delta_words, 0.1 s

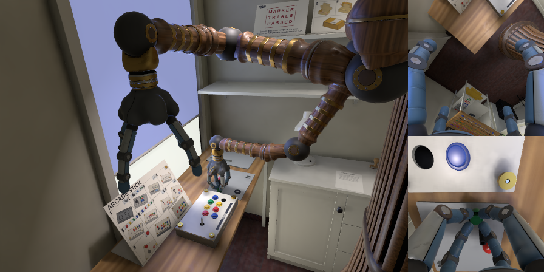R 32 826 1171, 0 100 0, -32 0 95, 23, tips 0 -21 178, 21 0 178, 0 21 179, -22 0 178. L -133 272 506, 0 100 0, 47 0 88, 195, tips 0 110 179, 110 0 179, 0 -110 179, -110 0 179. Base. Camera 1722, -3 39 92, 100 7 0

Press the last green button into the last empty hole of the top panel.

R down 1 tipaway 0 close 16t500504498i492500497m500494497r507500497 L right 0 tipaway 0 B500500500
